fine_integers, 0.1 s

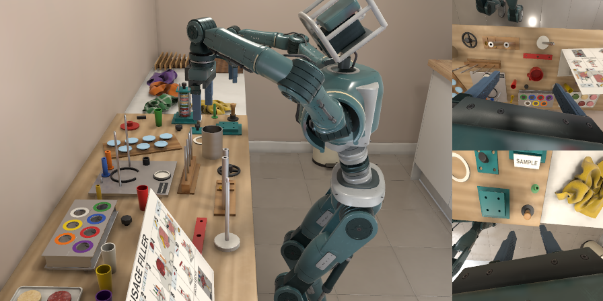R 499 -550 204, -1 0 -100, 49 -87 -1, 49. L 400 338 389, 0 0 -100, 0 100 0, 110. Base. Camera 88 1472 826, 19 -88 -43, -98 -22 1
49945,-54965,20407,-30332,-8002,97,4873,40025,33764,38882,-4,-31411,13,11000,0,0,0

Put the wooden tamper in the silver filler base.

49911,-54947,18161,-30869,-5585,81,4873,40034,33763,38851,-5,-31409,10,11000,4,1,-2
